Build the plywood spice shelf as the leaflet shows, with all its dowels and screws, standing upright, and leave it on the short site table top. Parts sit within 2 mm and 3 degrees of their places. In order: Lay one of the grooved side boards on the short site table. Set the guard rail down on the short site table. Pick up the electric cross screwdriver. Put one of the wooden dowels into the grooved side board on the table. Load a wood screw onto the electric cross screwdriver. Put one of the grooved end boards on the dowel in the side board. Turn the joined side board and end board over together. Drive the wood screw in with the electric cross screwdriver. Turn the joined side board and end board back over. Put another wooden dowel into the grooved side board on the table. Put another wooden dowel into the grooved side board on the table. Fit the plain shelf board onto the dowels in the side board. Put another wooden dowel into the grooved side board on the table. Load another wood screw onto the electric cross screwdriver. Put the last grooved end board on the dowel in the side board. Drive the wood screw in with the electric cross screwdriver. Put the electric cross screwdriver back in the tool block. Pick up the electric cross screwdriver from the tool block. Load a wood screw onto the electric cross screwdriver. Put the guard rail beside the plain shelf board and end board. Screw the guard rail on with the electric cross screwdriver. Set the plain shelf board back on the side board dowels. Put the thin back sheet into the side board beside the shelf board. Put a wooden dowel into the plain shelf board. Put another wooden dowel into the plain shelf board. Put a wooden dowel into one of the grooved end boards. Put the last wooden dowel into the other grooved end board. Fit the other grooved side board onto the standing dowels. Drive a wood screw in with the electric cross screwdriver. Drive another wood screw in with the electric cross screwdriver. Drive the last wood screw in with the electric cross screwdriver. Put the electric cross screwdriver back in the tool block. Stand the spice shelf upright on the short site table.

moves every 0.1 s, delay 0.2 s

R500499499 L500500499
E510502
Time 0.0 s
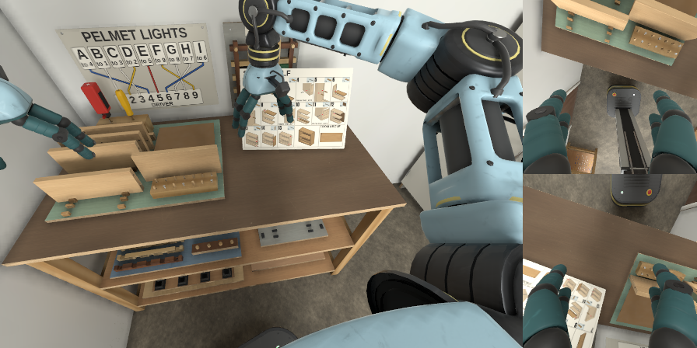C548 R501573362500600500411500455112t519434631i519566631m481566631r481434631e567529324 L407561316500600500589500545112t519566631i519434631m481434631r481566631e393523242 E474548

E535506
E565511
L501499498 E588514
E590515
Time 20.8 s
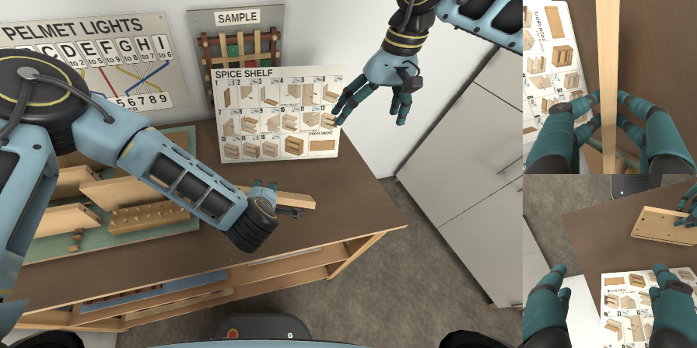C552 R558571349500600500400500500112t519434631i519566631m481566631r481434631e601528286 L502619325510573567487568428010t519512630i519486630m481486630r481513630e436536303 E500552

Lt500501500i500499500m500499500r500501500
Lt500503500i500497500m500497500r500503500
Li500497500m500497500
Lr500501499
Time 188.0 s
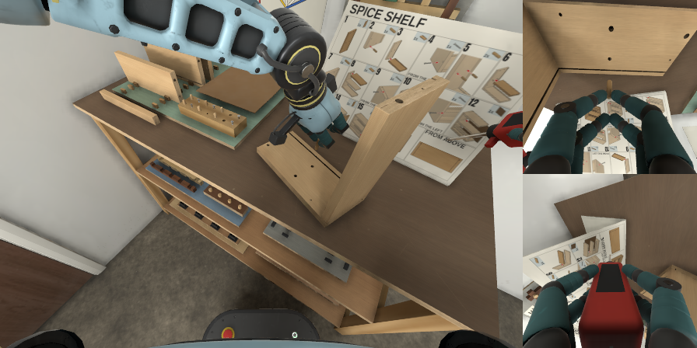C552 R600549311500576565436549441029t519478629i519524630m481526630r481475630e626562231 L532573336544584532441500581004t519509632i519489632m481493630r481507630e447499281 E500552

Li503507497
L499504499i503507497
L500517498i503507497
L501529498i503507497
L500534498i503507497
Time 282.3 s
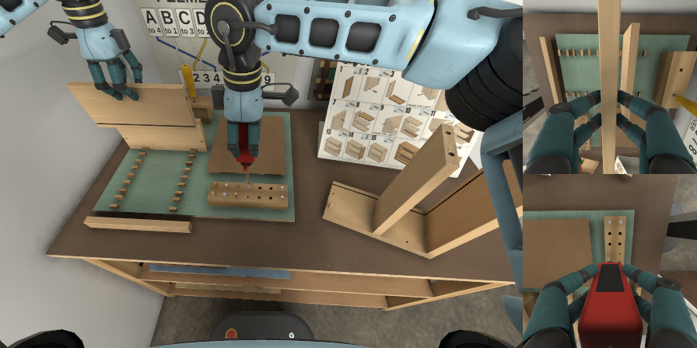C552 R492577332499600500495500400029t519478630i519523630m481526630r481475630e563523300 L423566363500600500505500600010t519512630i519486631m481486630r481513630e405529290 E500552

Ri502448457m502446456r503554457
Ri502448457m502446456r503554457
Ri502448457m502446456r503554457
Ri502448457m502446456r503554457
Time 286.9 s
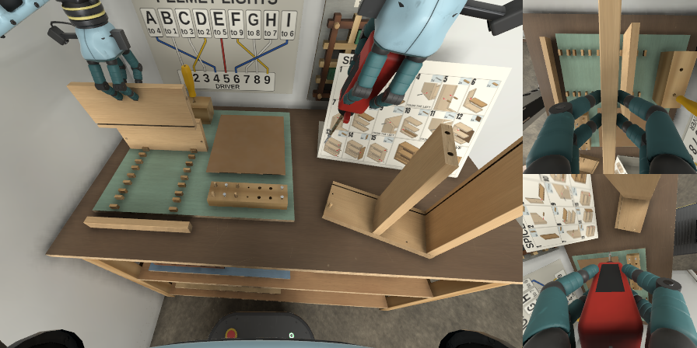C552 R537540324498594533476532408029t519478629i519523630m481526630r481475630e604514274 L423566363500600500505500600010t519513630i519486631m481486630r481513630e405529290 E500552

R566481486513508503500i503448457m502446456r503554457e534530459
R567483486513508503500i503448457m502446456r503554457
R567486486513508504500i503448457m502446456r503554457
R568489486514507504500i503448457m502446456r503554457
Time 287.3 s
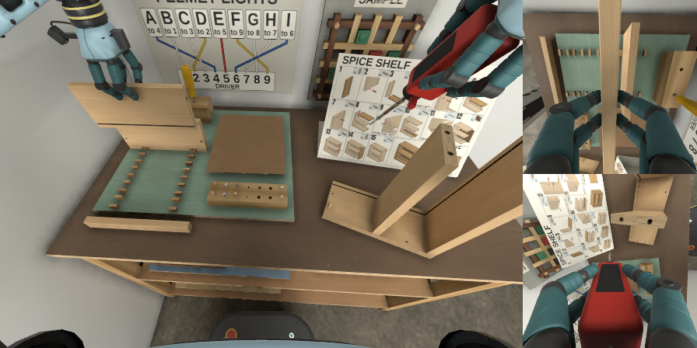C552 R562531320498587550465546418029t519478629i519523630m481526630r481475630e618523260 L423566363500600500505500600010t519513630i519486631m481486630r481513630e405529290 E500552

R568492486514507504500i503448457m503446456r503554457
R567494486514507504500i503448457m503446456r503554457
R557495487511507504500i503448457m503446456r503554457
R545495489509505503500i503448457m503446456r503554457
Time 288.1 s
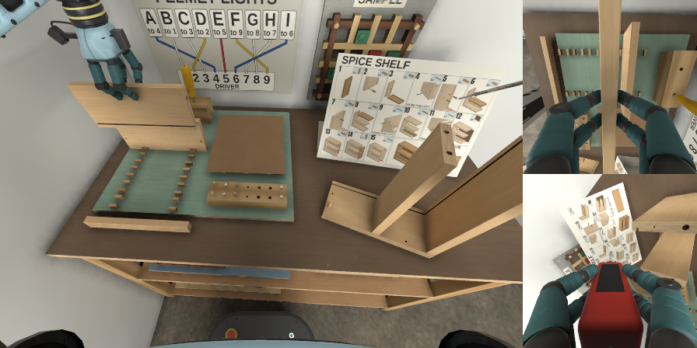C552 R600527313498570571451561438029t519478629i519523630m481526630r481475630e628549238 L423566363500600500505500600010t519513630i519486631m481486630r481513630e405529291 E500552

Ri503448457m503446456r503554457 L499498498
Ri503448457m503446456r503554457
Ri503448457m503446456r503554457
Ri503448457m503446456r503554457
R497498498i503448457m503446456r503554457
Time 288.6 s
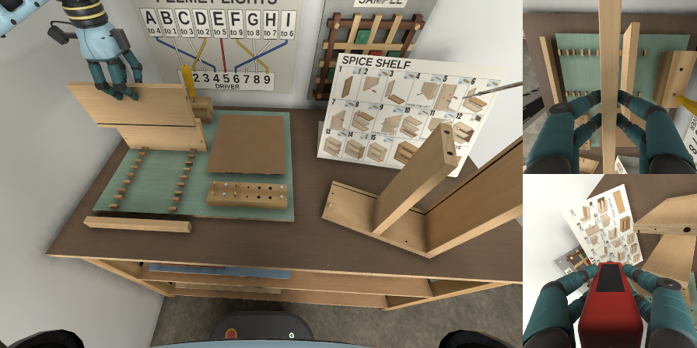C552 R601527313499570571450561438029t519478629i519523630m481526630r481475630e628549237 L423566363500600500505500600010t519513630i519486631m481486630r481513630e405529291 E500552

Ri503448457m503446456r503554457
Ri503448457m503446456r503554457
Ri503448457m503446456r503554457
Ri503448457m503446456r503554457
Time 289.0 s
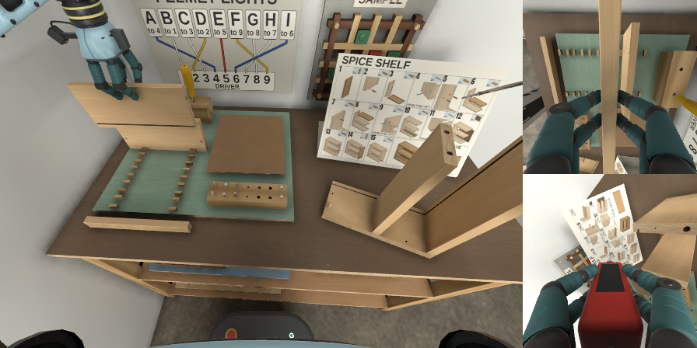C552 R600527313499570571451561438029t519478629i519523630m481526630r481475630e628549237 L423566363500600500505500600010t519513630i519486631m481486630r481513630e405529291 E500552

Ri503448457m503446456r503554457
Ri503448457m503446456r503554457 L503499496499501499500
Ri503448457m503446456r503554457 L512500492497501496500
Ri503448457m503446456r503554457 L525501486494501492500t499466478i500549448m500548446r500452450
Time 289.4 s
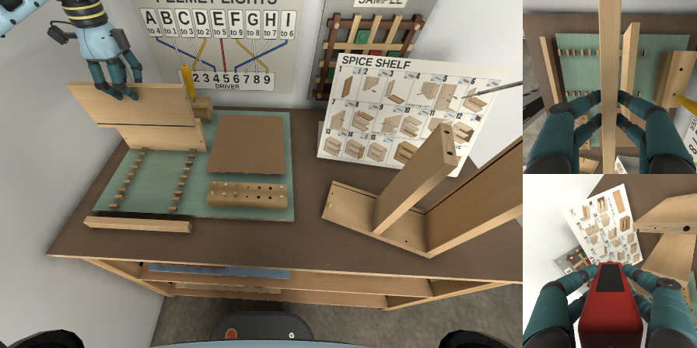C552 R600527313499570571451561438029t519478629i519523630m481526630r481475630e628549237 L423566363500600500505500600010t519513630i519486631m481486630r481513630e405529291 E500552

Ri503448457m503446456r503554457 L540503478490502488500
Ri503448457m503446456r503554457 L551504473487503485500
Ri503448457m503446456r503554457 L556504469485503483500
Ri503448457m503446456r503554457 L558503468484503482500
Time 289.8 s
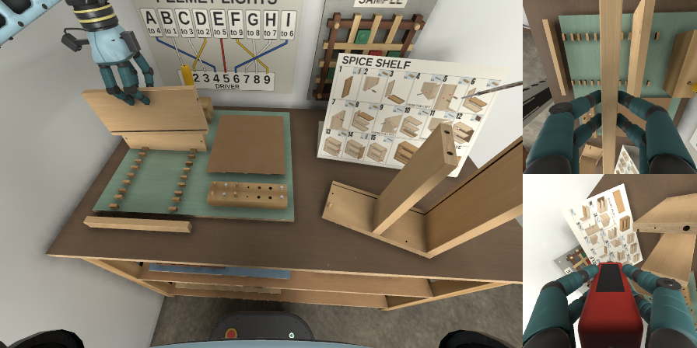C552 R600527313499570571451561438029t519478629i519523630m481526630r481475630e628549237 L433567358510599492507507600010t518513630i519486630m481486630r481513630e405530291 E500552

Ri503448457m503446456r503554457 L557501466483503482500
Ri503448457m503446456r503554457 L556499465481503482500e509510508
Ri503448457m503446456r503554457 L555496463479503483500
Ri503448457m503446456r503554457 L553492461477503484500
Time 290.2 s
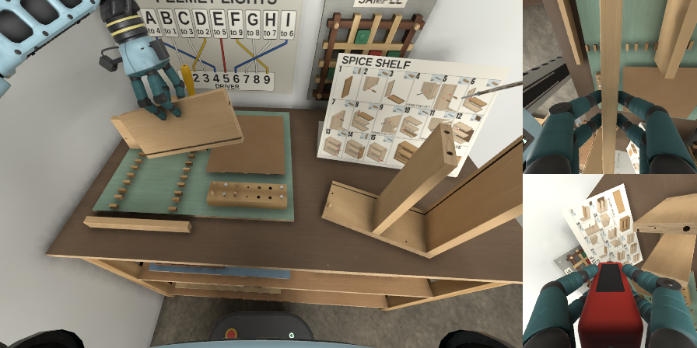C552 R600527313499570571450561438029t519478629i519523630m481526630r481475630e628549238 L451568349526594477512521597010t518513630i519486630m481486630r481513630e407534293 E500552

Ri503448457m503446456r503554457 L551488458476503486500
Ri503448457m503446456r503554457 L549485456474503487500
Ri503448457m503446456r503554457 L547482455473504488500
Ri503448456m503446455r503554456 L545479455471504490500
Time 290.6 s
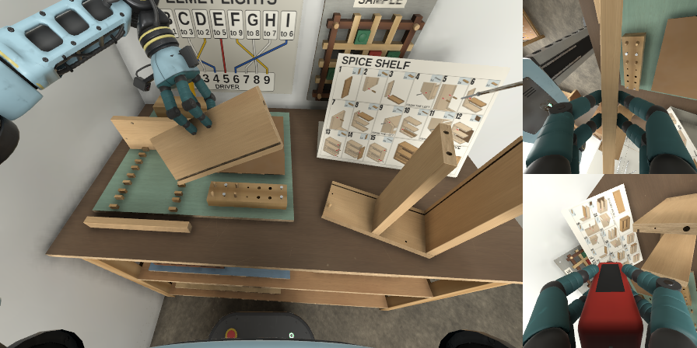C552 R600527313499570571450561438029t519478629i519523630m481526630r481475630e628549237 L473566334542576451522544587010t518513630i519486630m481486630r481513630e410538296 E500552

Ri503448456m503446455r503554456 L543475456469505491500
Ri503448457m503446456r503554457 L540472456468505493500
Ri503448457m503446456r503554457 L536468457466505495500
Ri503448457m503446456r503554457 L532465459466506498500
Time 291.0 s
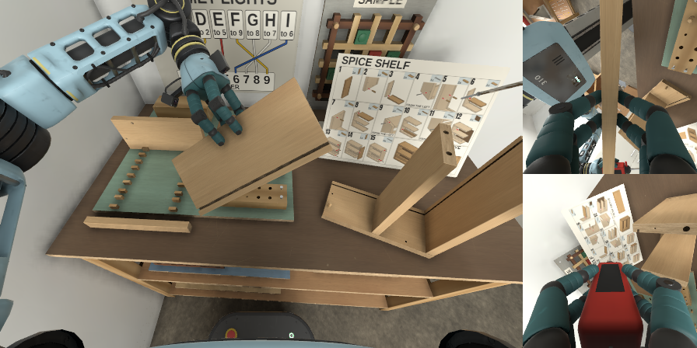C552 R600527313499570571450561438029t519478629i519523630m481526630r481475630e628549237 L487560321547554430531564570010t518513630i519486630m481486630r481513630e415542299 E500552

Ri503448457m503446456r503554457 L529463463465507500500e521509507
Ri503448457m503446456r503554457 L525463467465507502500t501465478i500549449
Ri503448457m503446456r503554457 L522463472465507504500
Ri503448457m503446456r503554457 L518463477466507506500
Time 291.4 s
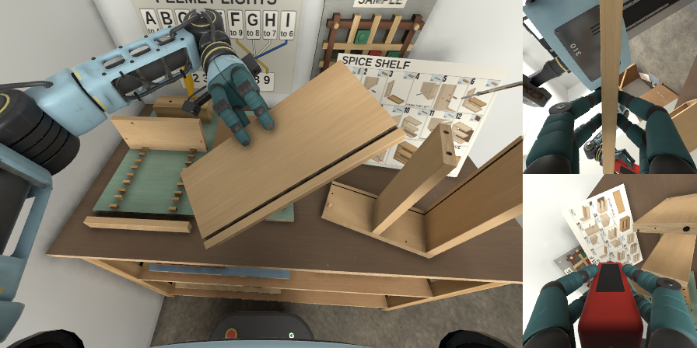C552 R600527313499570571450561438029t519478629i519523630m481526630r481475630e628549238 L500546305541517411537587534010t518513630i519486630m481486630r481513630e421546302 E500552

Ri503448457m503446456r503554457 L513464483466508508500
Ri503448457m503446456r503554457 L510464488467508509500
Ri503448457m503446456r503554457 L507466493468509510500
Ri503448457m503446456r503554457 L505468497468510511500
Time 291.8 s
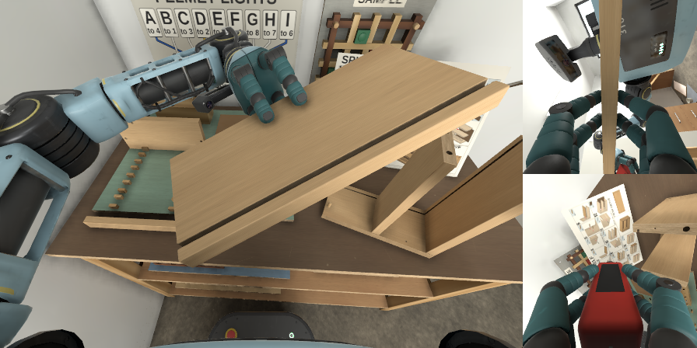C552 R600527313499570571450561438029t519478629i519523630m481526630r481475630e628549238 L507533298534483407531595494010t519513630i519486630m481486630r481513630e426549303 E500552

Ri503448457m503446456r503554457 L503471502469510512500
Ri503448457m503446456r503554457 L502474505469511512500
Ri503448457m503446456r503554457 L501478510469511512500
Ri503448457m503446456r503554457 L500481513469511512500e500509500
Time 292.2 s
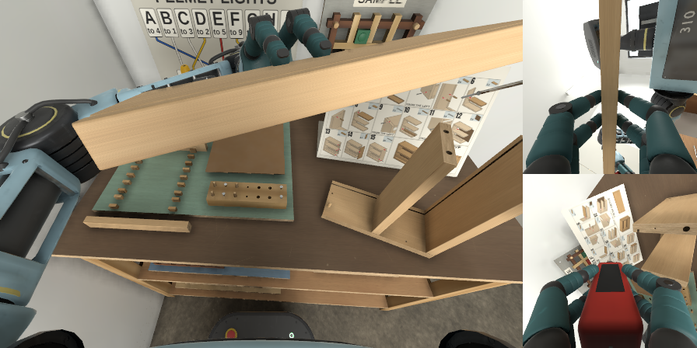C552 R600527313499570571450561438029t519478629i519523630m481526630r481475630e628549238 L509521298528454416515589456010t519513630i519486630m481486630r481513630e428552304 E500552

Ri503448457m503446456r503554457 L499485516470512511500
Ri503448457m503446456r503554457 L499488516470513510500
Ri503448457m503446456r503554457 L500493517470513509500
Ri503448457m503446456r503554457 L501498517469513508500
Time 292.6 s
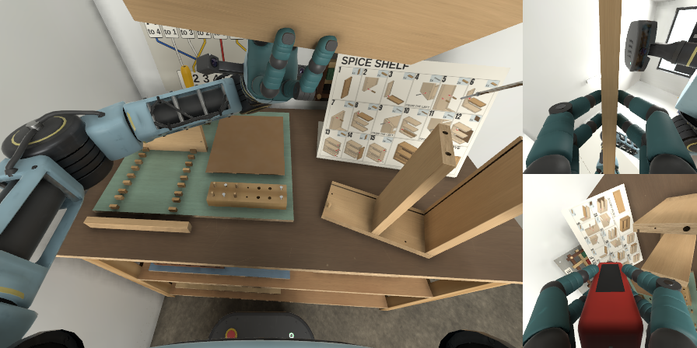C552 R600527313499570571450561438029t519478629i519523630m481526630r481475630e628549237 L509515302526433431498571430010t519513630i519486630m481486630r481513630e428556304 E500552

Ri503448457m503446456r503554457 L502503518469513506500
Ri503448457m503446456r503554457 L502507517469514505500
Ri503448457m503446456r503554457 L503510517469514503500e500521496
Ri503448457m503446456r503554457 L504513516469514502500e501520496
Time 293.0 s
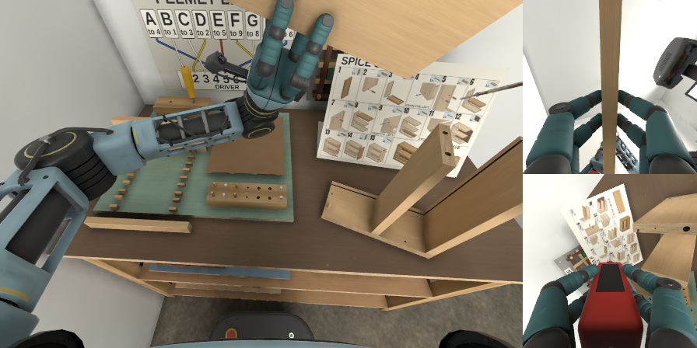C552 R600527313499570571450561438029t519478629i519523630m481526630r481475630e628549237 L510514311524412459477536410010t519513630i519486630m481486630r481513630e426562303 E500552

Ri503448457m503446456r503554457 L506515515469514501500
Ri503448457m503446456r503554457 L507517514469515500500
Ri503448456m503446455r503554456 L508519512469515499500
Ri503448456m503446455r503554456 L509522510470515498500
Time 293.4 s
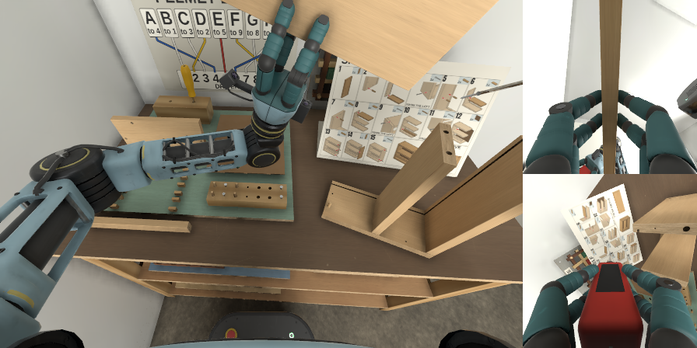C552 R600527313499571571450561438029t519478629i519523630m481526630r481475630e628549238 L512519318522403490460501408010t519513630i519486630m481486630r481513630e426569301 E500552

Ri503448457m503446456r503554457 L510524508470515497500e508525491
Ri503448457m503446456r503554457 L511525507470515496500e510524491
Ri503448457m503446456r503554457 L512526505470514494500e512524490
Ri503448457m503446456r503554457 L512528504470514493500e513525489
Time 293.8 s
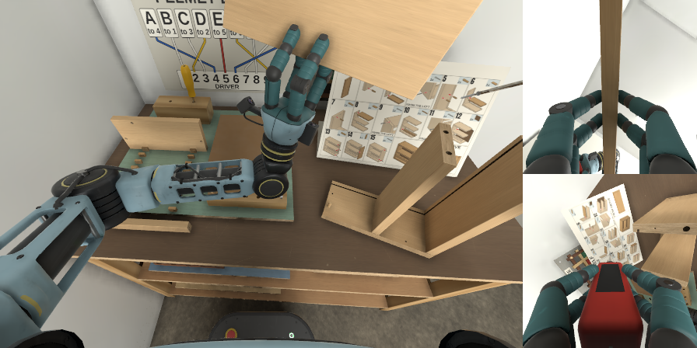C552 R600527313499570571450561438029t519478629i519523630m481526630r481475630e628549238 L515527323520405522444470423010t519513630i519486630m481487630r481513630e428578298 E500552

Ri503448456m503446455r503554456 L513529503470514493500e514525487
Ri503448457m503446456r503554457 L513529502471515492500e514523487
Ri503448457m503446456r503554457 L514529500471515491500e515523486
Ri503448457m503446456r503554457 L515528498471514490500e516522485
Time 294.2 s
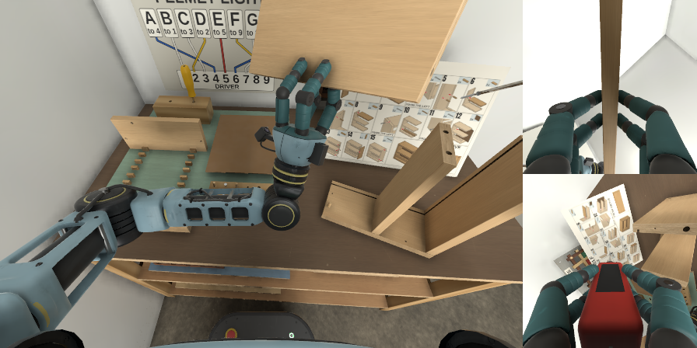C552 R600527313499570571450561438029t519478629i519523630m481526630r481475630e628549238 L520538326520417552430451448010t519513630i519486630m481487630r481513630e432587294 E500552

Ri503448457m503446456r503554457 L516528497471514490500e517521484
Ri503448456m503446455r503554456 L516528495471514489500e517520483
Ri503448457m503446456r503554457 L517529493472514488500e518519483
Ri503448457m503446456r503554457 L517529491472513487500e518519482
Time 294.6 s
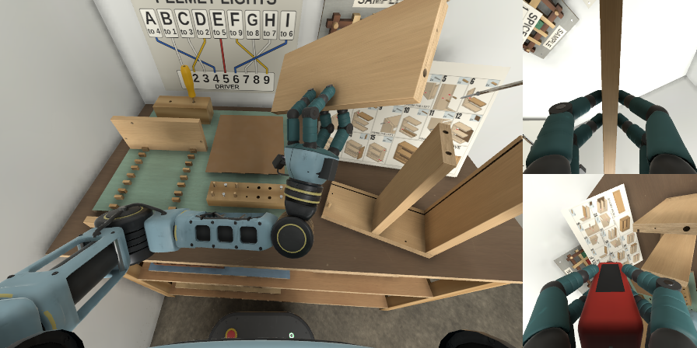C552 R600527313499570571450561438029t519478629i519523630m481526630r481475630e628549238 L526549326522437575417448480010t519513630i519486630m481487630r481513630e438595289 E500552

Ri503448457m503446456r503554457 L518528489472513486500e519517481
Ri503448457m503446456r503554457 L518528488472512486500e518516480
Ri503448456m503446455r503554456 L518527487472512485500e517515480
Ri503448457m503446456r503554457 L518528487472512485500e515514479
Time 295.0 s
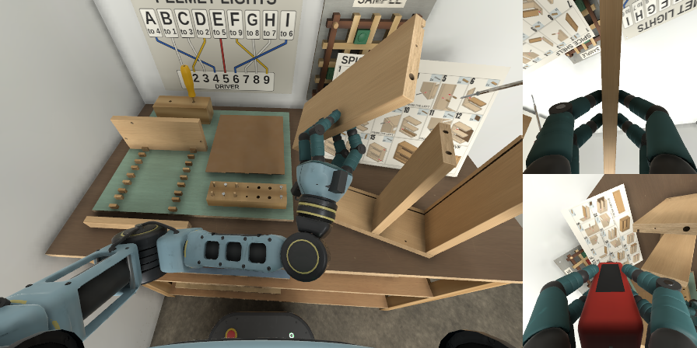C552 R600527314499571571450561438029t519478629i519523630m481526630r481475630e628549238 L531558324526459587410458507010t519513630i519486630m481487630r481513630e444601283 E500552

Ri503448457m503446456r503554457 L518528487473513485500e512513480
Ri503448457m503446456r503554457 L517529488475512486500e508512481
Ri503448457m503446456r503554457 L513533490479510489500e502511483
Ri503448456m503446455r503554456 L509533492485506492500e498509487
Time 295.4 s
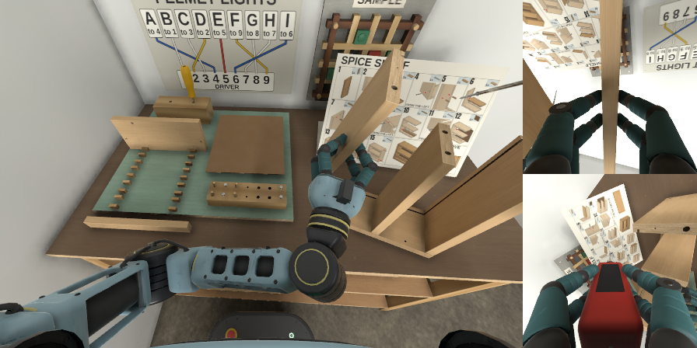C552 R600527314499570571450561438029t519478629i519523630m481526630r481475630e627549238 L539571320535487593407484533010t519513630i519486630m481487630r481513630e449607276 E500552

Ri503448456m503446455r503554456 L504528495
Ri503448457m503446456r503554457 L501519497
Ri503448457m503446456r503554457 L499510499500501499500t499465478i500549450r500451449
Ri503448457m503446456r503554457 L499503499
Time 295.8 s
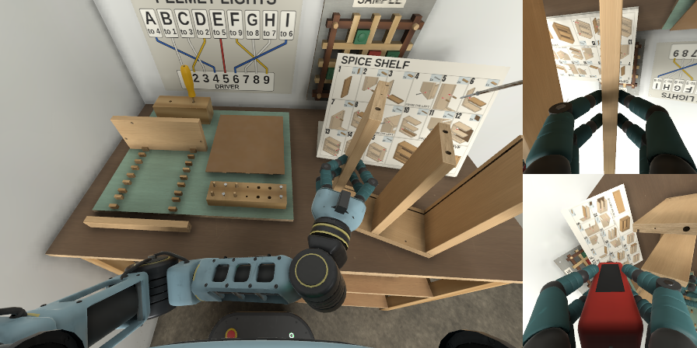C552 R600527314499570571450561438029t519478629i519523630m481526630r481475630e627549238 L543582318541500591409499541010t519513630i519486630m481487630r481513630e449610271 E500552

Ri503448457m503446456r503554457
Ri503448456m503446455r503554456
Ri503448456m503446455r503554456 L499498499501500500500
Ri503448457m503446456r503554457
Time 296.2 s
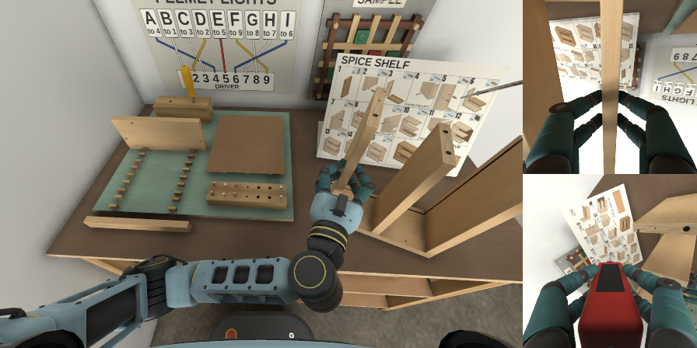C552 R600527314499570571450561438029t519478629i519523630m481526630r481475630e627549238 L543584318542500591409500542010t518513631i519487630m481486630r481513630e448610270 E500552

Ri503448457m503446456r503554457
Ri503448457m503446456r503554457 L498498499
Ri503448457m503446456r503554457 L498497499
Ri503448457m503446456r503554457
Ri503448457m503446456r503554457
Ri503448457m503446456r503554457
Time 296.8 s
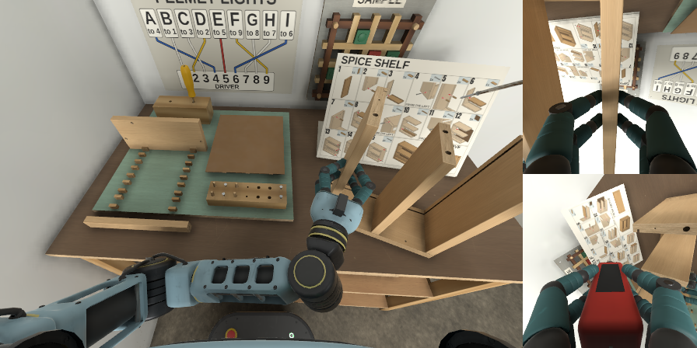C552 R600527314499570571450561438029t519478629i519523630m481526630r481475630e627549238 L543584318542499591409499542010t518513631i519487630m481486630r481513630e448610270 E500552

Ri503448457m503446456r503554457 L499499499
Ri503448457m503446456r503554457
Ri503448457m503446456r503554457 L499502499500498499500
Ri503448457m503446456r503554457 L500506498500497499500
Ri503448457m503446456r503554457 L500508498500497499500
Ri503448457m503446456r503554457 L500508498500498500500
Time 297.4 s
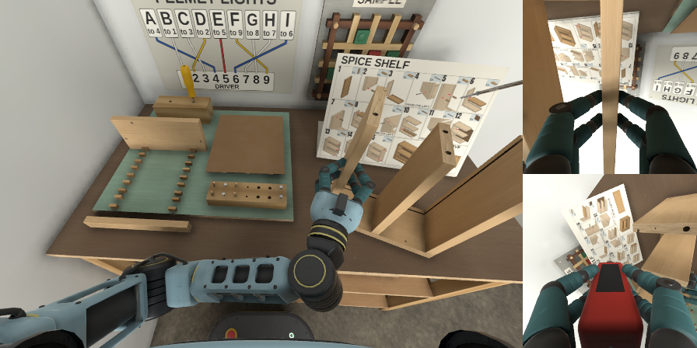C552 R600527314499570571450561438029t519478629i519523630m481526630r481475630e628549238 L543584318541500591409500541010t518513631i519487630m481486630r481513630e448610270 E500552

Ri503448457m503446456r503554457 L499507499
Ri503448457m503446456r503554457 L499506499500499500500
Ri503448457m503446456r503554457 L499504499
Ri503448457m503446456r503554457
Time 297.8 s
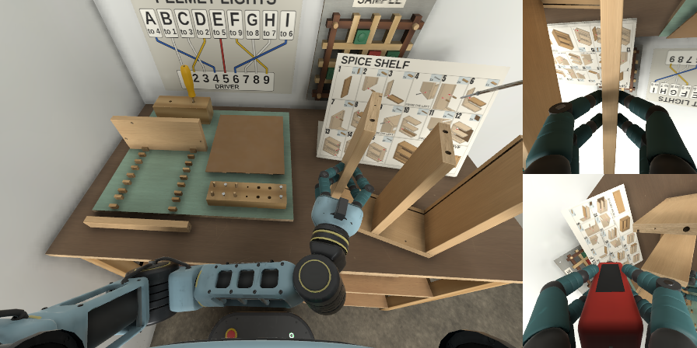C552 R600527314499570571450561438029t519478629i519523630m481526630r481475630e627549238 L543586318539500592408500539010t518513631i519487630m481486630r481513630e449611268 E500552

Ri503448457m503446456r503554457
Ri503448457m503446456r503554457
Ri503448457m503446456r503554457
Ri503448457m503446456r503554457
Ri503448457m503446456r503554457
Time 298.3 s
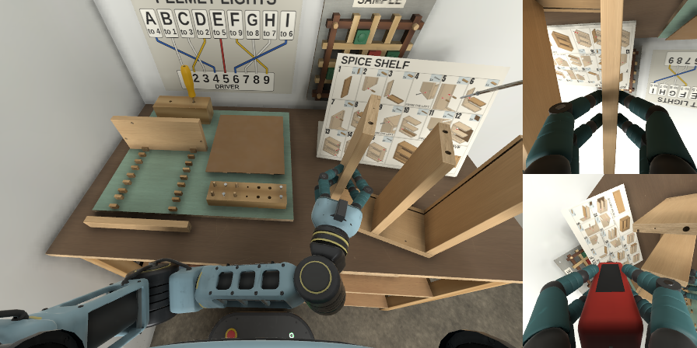C552 R600527314499570571450561438029t519478629i519523630m481526630r481475630e628549238 L543588318538500592408500538010t518513631i519487630m481487630r481513630e449611268 E500552

Ri503448456m503446455r503554456 L498501499
Ri503448456m503446455r503554456 L498503499
Ri503448457m503446456r503554457 L499505499
Ri503448457m503446456r503554457 L499508499e498499501
Ri503448457m503446456r503554457 L499510499e497500501
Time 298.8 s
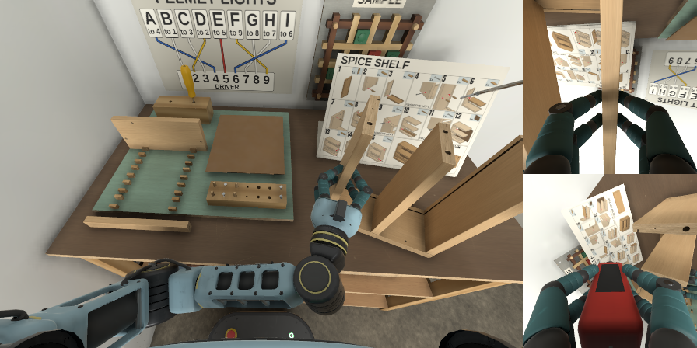C552 R600527314499570571450561438029t519478629i519523630m481526630r481475630e628549238 L543588318538500592408500538010t518513631i519487630m481487630r481513630e449612268 E500552

Ri503448457m503446456r503554457 L499512499e497500500
Ri503448457m503446456r503554457 L499514499e497502499
Ri503448456m503446455r503554456 L499516499
Ri503448457m503446456r503554457 L499516499t501462470i500549451m500548453r500451450
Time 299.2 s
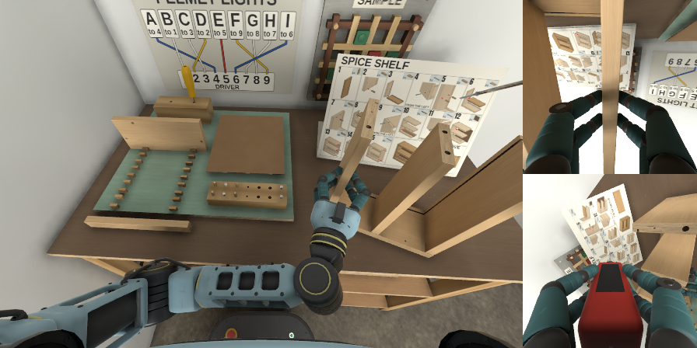C552 R600527314499570571451561438029t519478629i519523630m481526630r481475630e628549238 L543590319538499592408501538010t518513631i519487630m481486630r481513630e449612268 E500552

Ri503448457m503446456r503554457 L499515499
Ri503448457m503446456r503554457 L499514499
Ri503448457m503446456r503554457
Ri503448456m503446455r503554456
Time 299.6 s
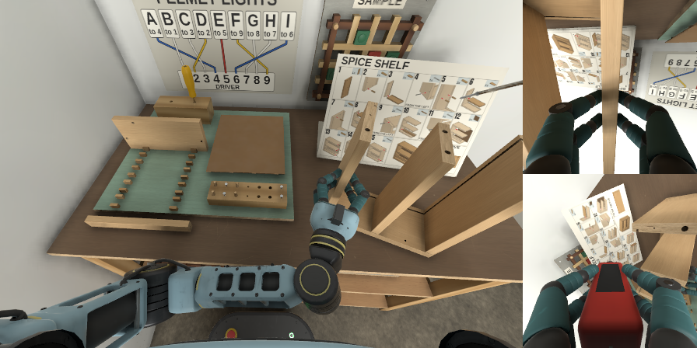C552 R600527314499570571451561438029t519478629i519523630m481526630r481475630e628549239 L544592319538498592408500538010t518513630i519486630m481486630r481513630e449612269 E500552

Ri503448456m503446455r503554456
Ri503448457m503446456r503554457
Ri503448457m503446456r503554457
Ri503448457m503446456r503554457 L499506499
